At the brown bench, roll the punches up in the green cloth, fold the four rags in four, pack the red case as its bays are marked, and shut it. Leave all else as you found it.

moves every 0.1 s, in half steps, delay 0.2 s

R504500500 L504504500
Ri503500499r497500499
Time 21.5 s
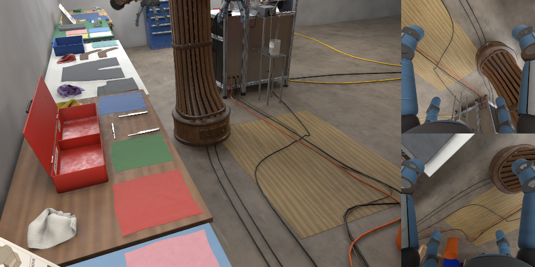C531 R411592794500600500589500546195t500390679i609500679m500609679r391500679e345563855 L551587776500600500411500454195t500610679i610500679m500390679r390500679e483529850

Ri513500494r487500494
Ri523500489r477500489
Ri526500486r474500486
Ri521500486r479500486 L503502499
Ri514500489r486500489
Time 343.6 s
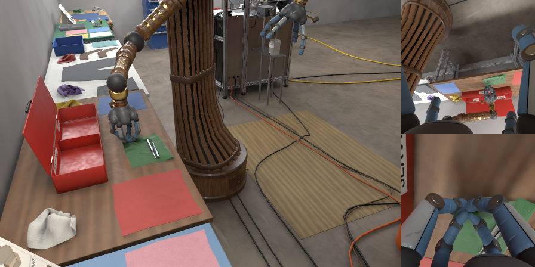C531 R408678545499600499599501489007t500485675i509497672m498512673r489501673e408590649 L592588611466594499570525433195t500610679i646500657m500390679r354500657e643532713

R507482509498502506500
hold
hold
R499498504
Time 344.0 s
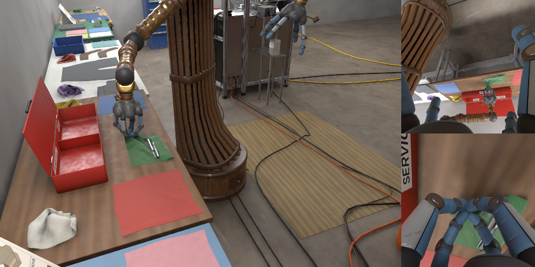C531 R411672547492600497599508487007t500485675i509497672m498512673r489501673e407591653 L593588611466594499570525433195t500610679i646500657m500390679r354500657e643532713

hold
R502494505500502500500
R515486512499508504500
R527476519495512509500e509516516
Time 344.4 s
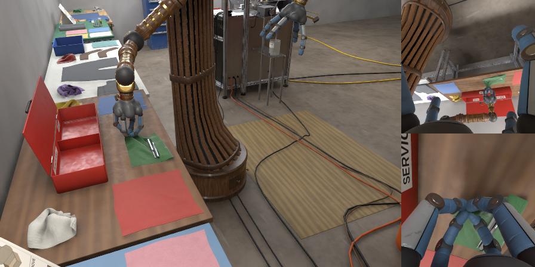C531 R411672547492600497599508487007t500485675i509497672m498512673r489501673e407591653 L592588611466594499570525433195t500610679i646500657m500390679r354500657e643532713

R534472523494514511500
R534472523494516511500
R538478523493516512500
R542486524493516514500
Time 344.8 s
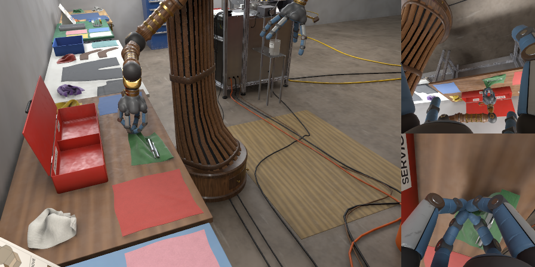C531 R416668550486599495597512478007t500485675i509497672m498512673r489501673e408593657 L593588611466594499570525433195t500610679i646500657m500390679r354500657e643532713

R542488524490516515500
R542488524490514515500
R544498525492512516500
R545508523492508516500
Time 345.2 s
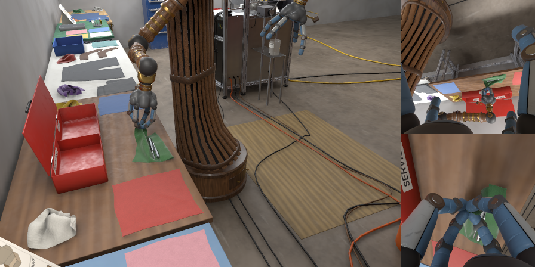C531 R424665555475596490592520466007t500485675i509497672m498512673r489501673e411598662 L592588611466594499570525433195t500610679i646500657m500390679r354500657e643532713

R545514521492506516500
R544516521492506516500
R540518519494504515500
R535520520495500513500t500512493r517499490
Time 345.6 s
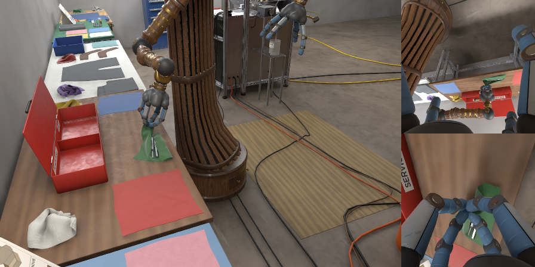C531 R434666559463592486586528458007t500485675i509497672m498512673r489501673e415602664 L593588611466594499570525433195t500610679i646500657m500390679r354500657e643532713

R534522517496500511500
R530522516496500511500
R519514511497500507500t500513492m502482489
Rr517499489
